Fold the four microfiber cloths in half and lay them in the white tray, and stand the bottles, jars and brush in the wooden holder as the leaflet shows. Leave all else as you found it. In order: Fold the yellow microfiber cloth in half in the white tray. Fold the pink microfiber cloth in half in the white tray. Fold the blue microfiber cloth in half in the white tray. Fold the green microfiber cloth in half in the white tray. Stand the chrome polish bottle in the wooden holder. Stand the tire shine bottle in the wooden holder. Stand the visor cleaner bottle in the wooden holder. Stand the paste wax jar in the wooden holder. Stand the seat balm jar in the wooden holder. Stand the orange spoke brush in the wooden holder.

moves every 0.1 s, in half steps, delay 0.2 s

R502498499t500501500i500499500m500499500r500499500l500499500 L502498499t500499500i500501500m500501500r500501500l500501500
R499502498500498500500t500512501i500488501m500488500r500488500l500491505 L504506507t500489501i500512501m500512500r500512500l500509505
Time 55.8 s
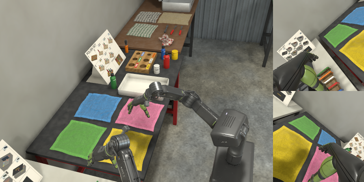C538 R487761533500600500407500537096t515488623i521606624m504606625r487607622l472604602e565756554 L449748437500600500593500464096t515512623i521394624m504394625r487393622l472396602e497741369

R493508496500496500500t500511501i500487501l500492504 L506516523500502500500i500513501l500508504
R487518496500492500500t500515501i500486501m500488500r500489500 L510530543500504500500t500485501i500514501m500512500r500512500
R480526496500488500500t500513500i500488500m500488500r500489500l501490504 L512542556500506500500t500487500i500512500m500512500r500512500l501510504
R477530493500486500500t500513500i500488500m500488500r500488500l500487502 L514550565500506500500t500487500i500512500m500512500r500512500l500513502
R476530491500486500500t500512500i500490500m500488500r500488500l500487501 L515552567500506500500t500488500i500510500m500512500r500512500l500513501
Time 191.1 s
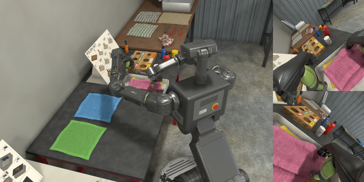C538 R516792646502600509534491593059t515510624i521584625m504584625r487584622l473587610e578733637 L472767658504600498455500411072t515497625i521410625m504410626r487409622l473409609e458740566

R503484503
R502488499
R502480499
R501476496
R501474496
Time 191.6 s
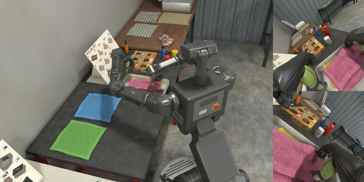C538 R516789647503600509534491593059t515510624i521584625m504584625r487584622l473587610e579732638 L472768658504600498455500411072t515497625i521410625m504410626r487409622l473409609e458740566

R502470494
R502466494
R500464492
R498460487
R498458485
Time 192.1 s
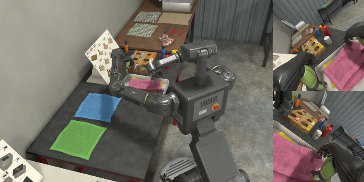C538 R516781646502600509534491593059t515510624i521584625m504584625r487584622l473587610e579727637 L472767658504600498455500411072t515497625i521410625m504410626r487409622l473409609e458740566

R498460487
R498462487
R499468489e491474489
R500478494e494480492
R501488496
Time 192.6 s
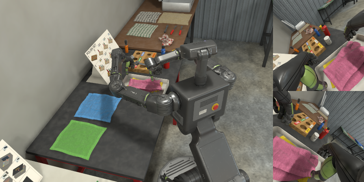C538 R515771642503600509534491593059t515510624i521584625m504584625r487584622l473587610e578721635 L472767658504600498455500411072t515497625i521410625m504410626r487409622l473409609e458740566

hold
hold
hold
B499499504
B497498514
B494495529
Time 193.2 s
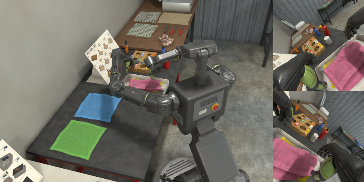C538 R514770642502600508534491594059t515510624i521584625m504584625r487584622l473587610e577720635 L471768658504600498455500410072t515497625i521410625m504410626r487409622l473409609e458739566

B491492543
B488490555
B487488563
B486487569
B485487572
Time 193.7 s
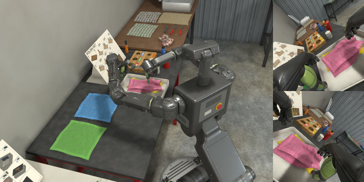C538 R504770627501600509518491598059t515510624i521584625m504584625r487584622l473587610e567720631 L459767635505600498471500404072t515497625i521410625m504410626r487409622l473409609e461739543

B485487570
B487488565
B489490556
B491492545
B493494532
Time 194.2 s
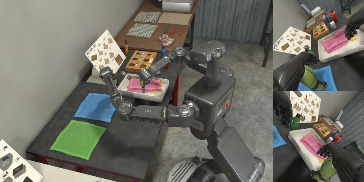C538 R493770603499600509493491599059t515510624i521584625m504584625r487584622l473587610e553720623 L448767600505600500496500400072t515497625i521410625m504410626r487409622l473409609e473739511

B496497518
B501498510
B509495517
B518490534
B526486550
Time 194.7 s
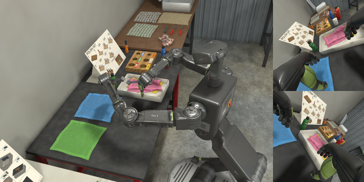C538 R490770595498600509484491598059t515510624i521584625m504584625r487584622l473587610e548720621 L445767589505600500505500400072t515497625i521410625m504410626r487409622l473409609e477740503

B532483560
B533483562
B531484559
B525487549
B517490535
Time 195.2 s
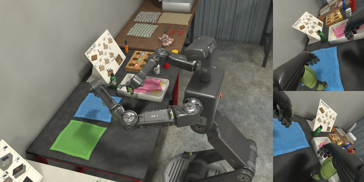C538 R469770588497600508464492593059t515510624i521584625m504584625r487584622l473587610e521720624 L426768572505600501525500403072t515497625i521410625m504410626r487409622l473409609e477739494

B508495516
hold
hold
hold
hold
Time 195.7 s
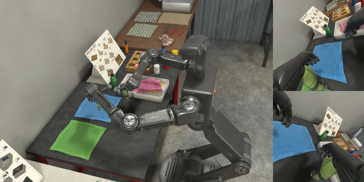C538 R464770584496600508458491590059t515510624i521584625m504584625r487584622l473587610e513720624 L423767565505600502532500405072t515497625i521410625m504410626r487409622l473409609e478740491

hold
hold
hold
hold
hold
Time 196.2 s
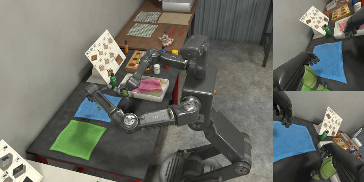C538 R464770585496600508458491590059t515510624i521584625m504584625r487584622l473587610e513720624 L422768566505600501532500405072t515497625i521410625m504410626r487409622l473409609e477739491

R501498504500494500500t500497500i500503500m500503500r500503500l500502499
R499496510498488499500t500494500i500506500m500506500r500507500l500506498 L501500502501500502500
R498496514499482498500t500494500e508484521 L501502502503500505500
R495494515499478498500e513472525 L502502501502500507500
R495494515499476498500l500501500e515468525 L500500500502498507500
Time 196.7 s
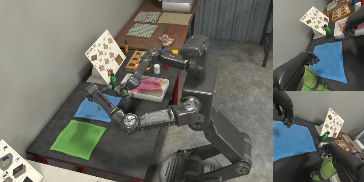C538 R463770586496600507451492587069t515505624i521589625m504589625r487590622l473592608e514718627 L422768566503600502532501405072t515497625i521410625m504410626r487409622l473409609e478740490

R495496517497474497500l500499501e517470528 L500502500501498504500
R491496522497474497500l500499500e517478532 L499502502501494504500
R489496528499474498500e514494536 L499502502501490504500
R486496531498474499500l500501500 L498500501501486502500
R481498534498476499500l500499501 L497498503499482502500
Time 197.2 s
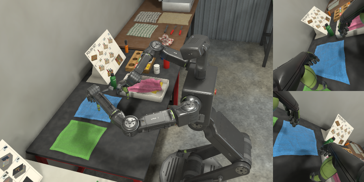C538 R461769591498600504431495573072t515503624i521590625m504590625r487591622l473591608e519712636 L421769566498600504536504407072t515497625i521410625m504410626r487409622l473409609e478741488

R478500537500476500500 L499500504500478500500
R477500541500474500500l500500501 L499498504500474500500
R477498543500474500500 L499500504500474500500
R475500543498476499500 L499498504500474500500
R471502539498476501500 L501500504498474499500
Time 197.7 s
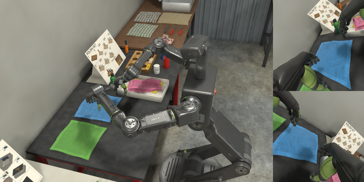C538 R454769601498600503416496554072t515503624i521590625m504590625r487591622l472591608e523714647 L420769566497600503555504416072t515497625i521410625m504410626r487409622l473409609e479741486

R470502539499476502500l500501500 L498502506498476499500
R464506537500476500500 L493508508500478500500
R459512534500476500500 L489512509500478500500
R453518532500478500500 L484518512500478500500
R449522531499480502500 L479522515500480500500
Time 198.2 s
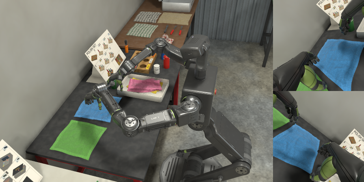C538 R444771611497600502406497533072t515503624i521590625m504590625r487591622l472593608e526718654 L418771568497600502572504431072t515497625i521410625m504410626r487409622l473409609e478741488

R445526530499480502500 L476524516500480500500
R443526529500480500500 L476526516500480500500
R444524527500482500500 L476526516500480500500
R446524526499482502500 L478524516499482502500
R456520520499484502500 L483518514499484502500
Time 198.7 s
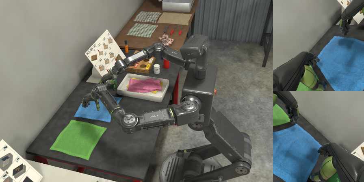C538 R429779620498600501401497515072t515503624i521590625m504590625r487591622l472593608e522726651 L411779572497600502584503446072t515497625i521410625m504410626r487409622l473409609e477743496

R471514514499488502500 L487512509500488500500
R486504506 L494506505
hold
L504496499499500502500
hold
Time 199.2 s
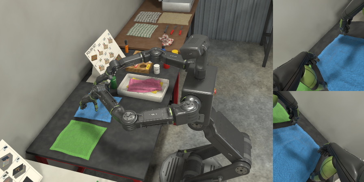C538 R421782623497600501400497506072t515503624i521590625m504590625r487591622l472593608e519731646 L407782574497600501588503453072t515497625i521410625m504410626r487409622l473409609e477744501

hold
R500506500t500498500i500502500m500502500r500502500l500501499 L499506502t500502500i500498500m500498500r500498500l500497499e497496510
R496514499500498500500 L499516502499500498500
R495526496501496498500 L497526503499500496500
R493532496501496498500l500501500 L497532503
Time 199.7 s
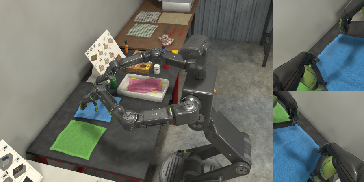C538 R420784623497600501400497506074t515502624i521591625m504592625r487593622l472593608e519732646 L407784574497600501589503454074t515498625i521408625m504409626r487408622l473407608e476743501

R495534496 L497532503499500498500
R497530497500498500500 L499530502
R501528498 L501528502
R502524501 L502526499
R504518501 L502520499
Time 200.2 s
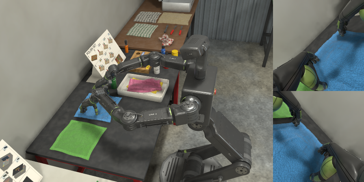C538 R418793622498600501400498503075t515501624i521592625m504592625r487593622l472594608e517738642 L406793575500600500589500453075t515498625i521408625m504408626r487407622l473406607e477747504

R504512501 L502512499
hold
hold
R502498499
hold
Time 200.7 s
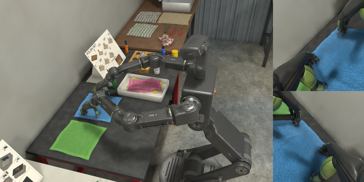C538 R419796622498600501400498503075t515501624i521592625m504592625r487593622l472594608e517739642 L406797575499600500589500454075t515498625i521408625m504408626r487407622l473406607e477749504

L502498501
R504500501 L502500501
R504502501 L504504501
R504504501 L504506499
R502504499 L502504499
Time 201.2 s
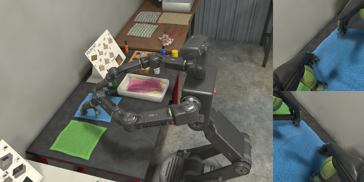C538 R418797622498600501400498503075t515501624i521592625m504592625r487593622l472594608e517740642 L406797575499600500589500454075t515498625i521408625m504408626r487407622l473406607e477749504

R502504499 L502504499
R504504499 L502504501
R504504499 L502506501
R502506501 Lm500499500
L502506501
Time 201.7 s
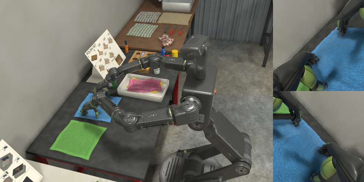C538 R419798622498600501400498503075t514502624i521592625m504592625r487593622l472594608e517740642 L406798575499600500589501454075t515499625i521408625m504408625r487407622l473406607e477750504

Rt501501500i500499500r500495500l500496501 L502508501i500501500m500500499r500503500l500503501
Rt501508500i500495500m500498500r500493500l500494502 Lt500491501i499505501m500502500r500506500l500506502
Rt501516500i500491500m500496500 Lt501481500i499510501m500505500
R502506499t501521500i500489501m500494500r500496500 L502506499t501474499i499514500m500507500r500504500
Rt501523499i500490500m500493500r500497500l500497500 Lt502470498i500514500m500508500
